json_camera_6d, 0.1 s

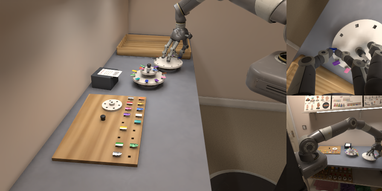R 231 -266 1458, 2 86 51, -87 27 -41, 3, tips 0 -16 176, 30 100 174, 0 11 178, -30 100 173. Base. Camera 580, 2 -87 -50
{"arm": {"position": [0.231, -0.266, 1.458], "rotation": [0.488, 0.440, -0.754, -0.872, 0.269, -0.408], "gripper": 0.003, "thumb": [0.000, -0.016, 0.176], "index": [0.030, 0.100, 0.174], "middle": [0.000, 0.011, 0.178], "ring": [-0.030, 0.100, 0.173]}, "base": [0.000, 0.000, 0.000]}

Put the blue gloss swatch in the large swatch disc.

{"arm": {"position": [0.229, -0.268, 1.461], "rotation": [0.515, 0.437, -0.737, -0.857, 0.278, -0.434], "gripper": 0.000, "thumb": [0.000, -0.015, 0.175], "index": [0.030, 0.111, 0.167], "middle": [0.000, 0.010, 0.177], "ring": [-0.030, 0.112, 0.167]}, "base": [0.000, 0.000, 0.000]}
